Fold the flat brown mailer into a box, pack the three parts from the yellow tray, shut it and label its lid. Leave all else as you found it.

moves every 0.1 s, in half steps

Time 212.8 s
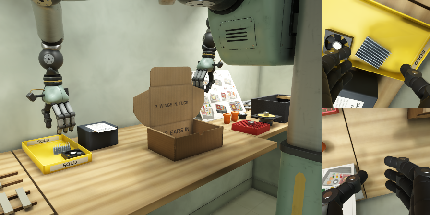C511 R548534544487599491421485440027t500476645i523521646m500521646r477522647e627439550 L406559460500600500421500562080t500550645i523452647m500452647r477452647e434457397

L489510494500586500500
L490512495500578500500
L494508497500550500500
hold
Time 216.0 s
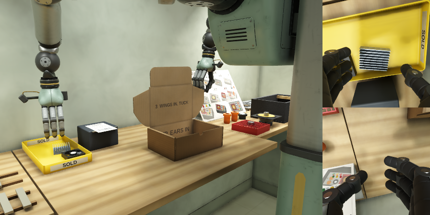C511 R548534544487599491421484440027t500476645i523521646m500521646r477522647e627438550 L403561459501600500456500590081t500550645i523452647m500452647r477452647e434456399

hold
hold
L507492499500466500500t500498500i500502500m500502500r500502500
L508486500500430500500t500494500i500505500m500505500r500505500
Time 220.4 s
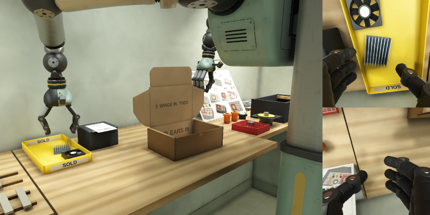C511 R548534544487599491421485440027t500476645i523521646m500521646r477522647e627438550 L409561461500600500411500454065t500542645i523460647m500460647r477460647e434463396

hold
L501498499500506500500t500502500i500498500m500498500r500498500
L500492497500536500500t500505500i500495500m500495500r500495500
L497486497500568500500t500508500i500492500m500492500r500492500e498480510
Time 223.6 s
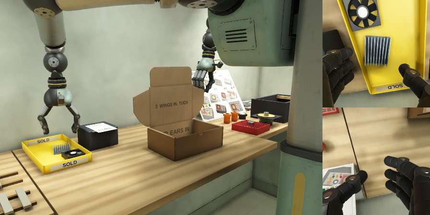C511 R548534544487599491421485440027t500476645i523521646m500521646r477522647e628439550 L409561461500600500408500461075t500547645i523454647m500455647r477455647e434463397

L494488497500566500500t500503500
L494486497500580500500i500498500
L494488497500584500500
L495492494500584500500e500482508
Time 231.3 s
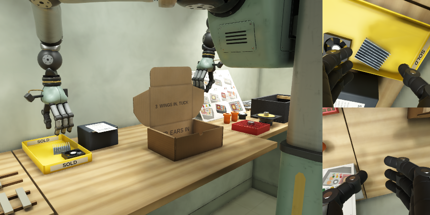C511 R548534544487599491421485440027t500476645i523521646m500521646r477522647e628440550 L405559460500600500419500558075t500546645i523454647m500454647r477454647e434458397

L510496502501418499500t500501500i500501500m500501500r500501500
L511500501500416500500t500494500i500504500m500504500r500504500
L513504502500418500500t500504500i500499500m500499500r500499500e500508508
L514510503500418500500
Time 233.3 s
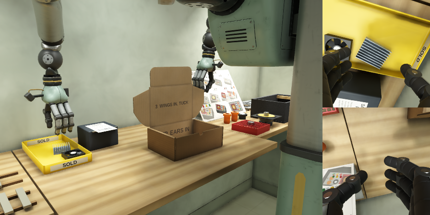C511 R548534544487599491421485440027t500476645i523521646m500521646r477522647e628439550 L406559460500600500422500562080t500550645i523452647m500452647r477452647e434455399

L490514492499580501500
L495508494501548501500
L499502499501518501500
hold
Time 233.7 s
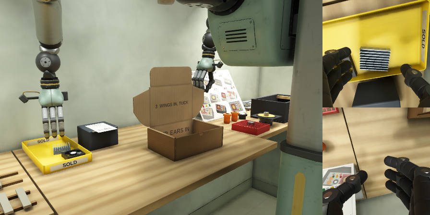C511 R548534544487599491421485440027t500476645i523521646m500521646r477522647e628439550 L404561459500600500457500590080t500550645i523452647m500452647r477452647e434454399

L503498500500500500500
L504496499500494500500t500498500i500501500m500502500r500502500
L506492500500464500500t500497500m500501500r500501500
L507488499500432500500t500489500i500505500m500505500r500506500
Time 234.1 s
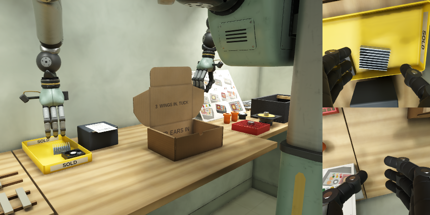C511 R548534544487599491421485440027t500476645i523521646m500521646r477522647e628439550 L404560459500600500448500585079t500549645i523452647m500452647r477452647e434455399

L510488499501416499500t500498500i500503500m500502500r500503500
L511488501501414499500t500495500i500504500m500504500r500504500
L510492502500416500500t500487499i500508500m500508500r500508500e498506504
L510496502500414500500t500503500i500499500m500501500r500499500e497506506
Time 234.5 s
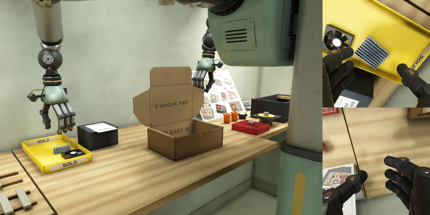C511 R548534544487599491421485440027t500476645i523521646m500521646r477522647e628439550 L405558460500600500411500546070t500544645i523456647m500456647r477456647e434456397

L511498503500414500500t500505500i500498500m500498500
L511502503501416499500
L513510502501414499500r500498500
L511514501500420500500
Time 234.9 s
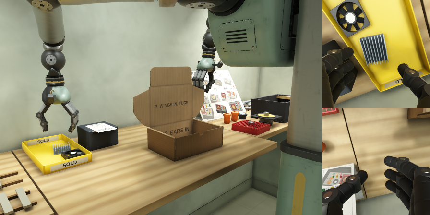C511 R548534544487599491421485440027t500476645i523521646m500521646r477522647e628439550 L408560461500600500403500476072t500546645i523456647m500456647r477455647e434460397

L508510500500450500500
hold
hold
L501496499500500500500
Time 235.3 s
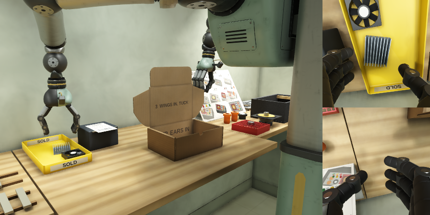C511 R548534544487599491421485440027t500476645i523521646m500521646r477522647e628439550 L409561461500600500411500455073t500546645i523455647m500455647r477455647e434461397

hold
L501498499500506500500t500502500i500498500m500498500r500498500
L499492499500536500500t500504500i500496500m500496500r500496500
L496486496500568500500
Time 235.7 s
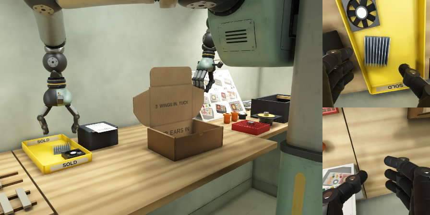C511 R548534544487599491421485440027t500476645i523521646m500521646r477522647e628439550 L408560461500600500406500465076t500547645i523454647m500454647r477454647e434461397

L496486496500582500500e500480508
L496490496500586500500r500499500e499476511
L494492497500584503500e501480510
L493494495500586503500e502488509
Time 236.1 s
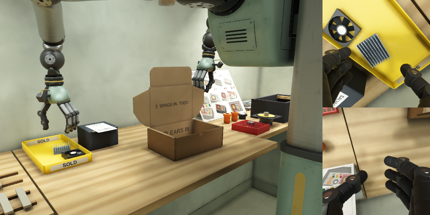C511 R548534544487599491421485440027t500476645i523521646m500521646r477522647e628439550 L407558460500600500403500526080t500550645i523452647m500452647r477452647e434456397

L492498497500586500500
L492504494500586500500
L490510495500584500500
L492514494499580501500
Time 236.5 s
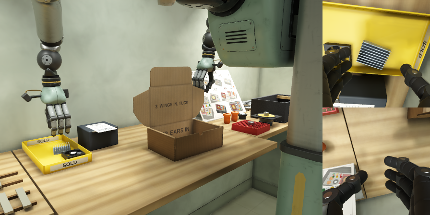C511 R548534544487599491421485440027t500476645i523521646m500521646r477522647e628439550 L405559460500600500432500573080t500550645i523452647m500452647r477452647e434455399

L494508497499550501500
hold
hold
L503498497501500501500
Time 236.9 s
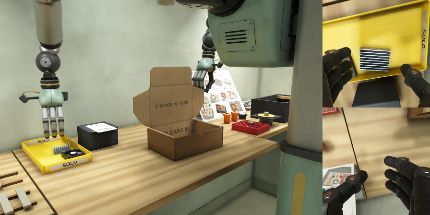C511 R548534544487599491421485440027t500476645i523521646m500521646r477522647e628439550 L404561459500600500457500590080t500550645i523452647m500452647r477452647e434455400

hold
hold
L506492500501466499500t500498500i500501500m500502500r500502500
L508486503501430499500t500497500m500501500r500501500
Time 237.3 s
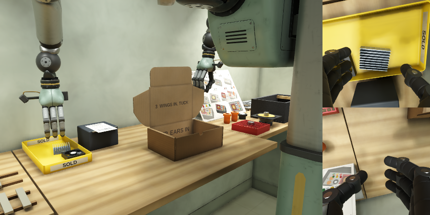C511 R548534544487599491421485440027t500476645i523521646m500521646r477522647e628439550 L404560459500600500448500586080t500550645i523452647m500452647r477452647e434455399

L510486502500416500500t500489500i500505500m500505500r500505500
L511490501500416500500t500498500i500503500m500502500r500502500e500502503
L510492502500416500500t500494500i500504500m500504500r500504500e500504506
L510494502501418499500t500504500i500500499m500501500r500501500
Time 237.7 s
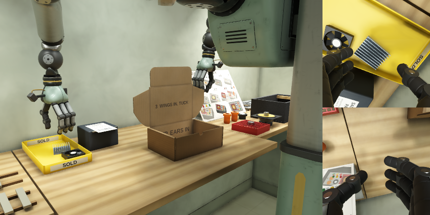C511 R548534544487599491421485440027t500476645i523521646m500521646r477522647e628439550 L406558460499600500408499539072t500544645i523455647m500455647r477455647e434456398

L511500501501416499500t500503500i500499500m500499500
L511506501500416500500i500499500m500499500r500499500
L513510502500416500500
L511514503501422499500
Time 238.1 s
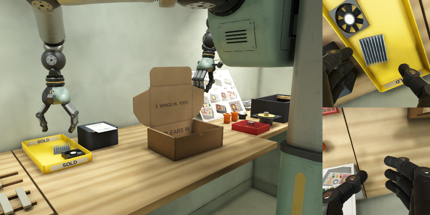C511 R548534544487599491421485440027t500476645i523521646m500521646r477522647e628439550 L408560461499600500403499478074t500546645i523455646m500455647r477455647e434460397

L508508500501452499500
L504502499500482500500
hold
hold
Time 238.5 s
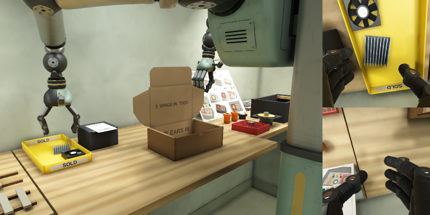C511 R548534544487599491421485440027t500476645i523521646m500521646r477522647e628439550 L409561461500600500410500457074t500547645i523455646m500455647r477455647e434462397

L499492499500536500500t500502500i500498500m500498500r500498500
L496486496500570500500t500503500i500497500m500496500r500496500e500478508
L495486494500582500500e500476508
L494488497500584500500m500498500r500498500
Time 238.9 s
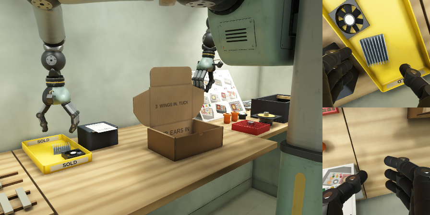C511 R548534544487599491421485440027t500476645i523521646m500521646r477522647e628439550 L408559460500600500400500496079t500549645i523453647m500452647r477452647e434458397

L496492496499584501500
L494492497499586501500
L493498495500584500500
L492504494500584500500
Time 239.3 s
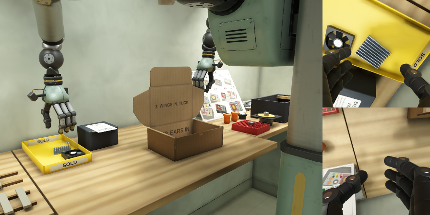C511 R548534544487599491421485440027t500476645i523521646m500521646r477522647e628439550 L406558460500600500417500555080t500549645i523452646m500452647r477452647e434456398

L490510492501584501500
L490512495501578501500
L496508496500548500500
L500502500500518500500
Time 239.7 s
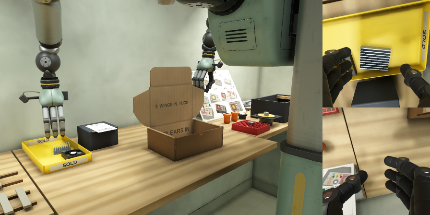C511 R548534544487599491421485440027t500476645i523521646m500521646r477522647e628439550 L404561459501600500456500590080t500549645i523452646m500452647r477452647e434455399

hold
hold
L504492499500464500500t500498500i500502500m500502500r500502500e500496506
L507488499500430500500t500497500m500501500r500501500
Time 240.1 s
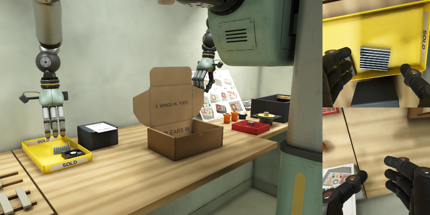C511 R548534544487599491421485440027t500476645i523521646m500521646r477522647e628439550 L404560459501600500448500585080t500549645i523452646m500452647r477452647e434455399

L508486500500418500500t500490499i500505500m500505500r500505500
L508490500500418500500t500498500i500502500m500502500r500502500
L507492502500418500500t500494500i500504500m500504500r500504500
L510496502500416500500t500503500i500499500m500501500r500500499
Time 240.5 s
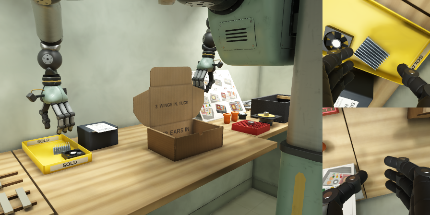C511 R548534544487599491421485440027t500476645i523521646m500521646r477522647e628439550 L405558460500600500408500539071t500544645i523456646m500455647r477455647e434457398

L510498502500416500500i500499500m500499500r500499500
L511504503501416499500m500499500r500499500
L511510503501416499500
L510514502500422500500
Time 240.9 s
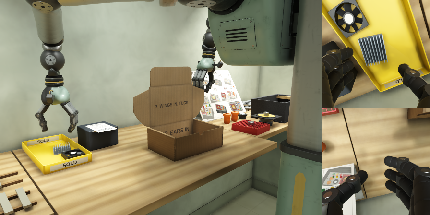C511 R548534544487599491421485440027t500476645i523521646m500521646r477522647e628439550 L407559460500600500401500486073t500546645i523455646m500455647r477455646e434460397

L507508502500450500500e499508511
hold
L501498499500498500500
L503498497
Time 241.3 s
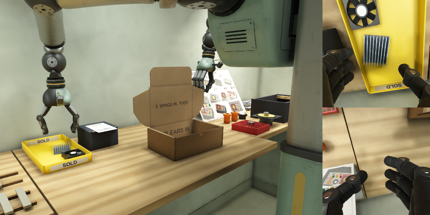C511 R548534544487599491421485440027t500476645i523521646m500521646r477522647e628439550 L408561461500600500410500457073t500546645i523455646m500455647r477455646e434461397

hold
L501498499500506500500t500502500i500498500m500498500r500499500
L497492497500534500500t500504500i500496500m500496500r500497500
L496486496500566500500i500497500
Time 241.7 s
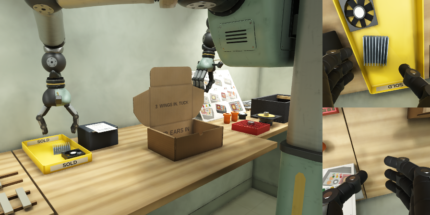C511 R548534544487599491421485440027t500476645i523521646m500521646r477522647e628439550 L408561461500600500406500467076t500547645i523454647m500454647r477454646e434461397

L496486496501580501500m500498500
L496488496501584501500
L496492496499584501500e501482513
L496494496499584501500e502480514
